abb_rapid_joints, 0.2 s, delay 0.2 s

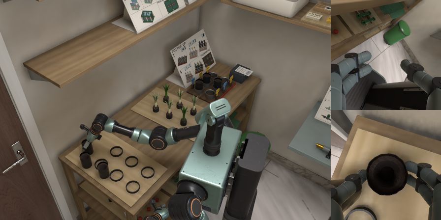R joints 58 -14 45 -9 -75 93, 772 -86 82, 48 6 -88, 12 -99 0, 54, tips 0 -36 145, 12 36 146, -12 36 146. L joints -35 6 138 64 -97 55, 207 52 14, -8 -84 -53, -73 -31 60, 44, tips 0 31 145, 12 -30 147, -12 -30 147. Torso joints 609. Base. Camera -100 827 1409, 29 -68 -67, -92 -39 0
T_ROB_R: MoveAbsJ [58.3,-14.1,45.1,-9.2,-75.3,93.4], vmax, fine, tool0;
T_ROB_R: g_MoveTo 54.1;
T_ROB_R: Set_thumb [0.0,-35.5,145.3];
T_ROB_R: Set_index [11.5,35.7,146.4];
T_ROB_R: Set_middle [-11.5,35.6,146.4];
T_ROB_L: MoveAbsJ [-35.4,6.2,137.8,63.7,-96.9,55.4], vmax, fine, tool0;
T_ROB_L: g_MoveTo 44.2;
T_ROB_L: Set_thumb [0.0,31.4,145.5];
T_ROB_L: Set_index [11.5,-29.9,146.5];
T_ROB_L: Set_middle [-11.5,-29.9,146.5];
Set_torso [609.2];
Set_base [0.0,0.0,0.0];

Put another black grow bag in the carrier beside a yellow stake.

T_ROB_R: MoveAbsJ [58.2,-14.0,45.3,-9.2,-75.2,93.3], vmax, fine, tool0;
T_ROB_R: g_MoveTo 35.3;
T_ROB_R: Set_thumb [0.0,-17.0,141.4];
T_ROB_R: Set_index [11.5,21.5,144.6];
T_ROB_R: Set_middle [-11.5,20.1,144.4];
T_ROB_L: g_MoveTo 44.6;
T_ROB_L: Set_thumb [0.0,31.1,145.8];
T_ROB_L: Set_index [11.5,-31.0,146.7];
T_ROB_L: Set_middle [-11.5,-31.0,146.7];
Set_base [0.0,-0.1,0.0];
